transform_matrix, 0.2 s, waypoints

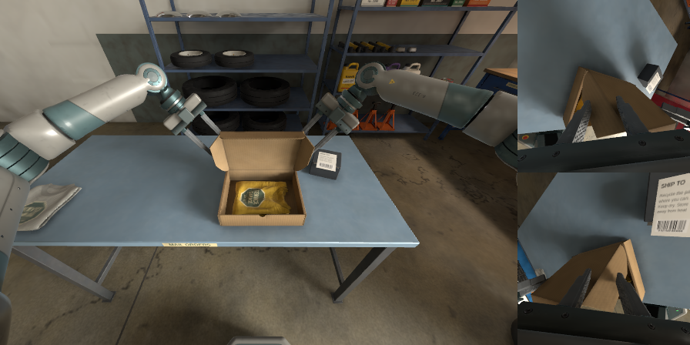R 685 -157 212, -1 57 -82, -46 -73 -51, 54. L 682 142 212, 1 -57 -82, 48 -72 50, 55. Base. Head 0 42. Camera 140 0 581, 74 0 -67, 0 -100 0
right matrix: 0.889 -0.457 -0.008 0.685 -0.371 -0.731 0.573 -0.157 -0.268 -0.506 -0.820 0.212; gripper: 0.054
left matrix: 0.876 0.483 0.005 0.682 0.398 -0.716 -0.573 0.142 -0.273 0.504 -0.819 0.212; gripper: 0.055
base: 0.000 0.000 0.000
head: 0.001 0.733

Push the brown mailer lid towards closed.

right matrix: 0.889 -0.457 -0.008 0.678 -0.371 -0.731 0.573 -0.151 -0.267 -0.507 -0.820 0.210
left matrix: 0.876 0.482 0.005 0.674 0.398 -0.716 -0.573 0.135 -0.273 0.505 -0.819 0.210
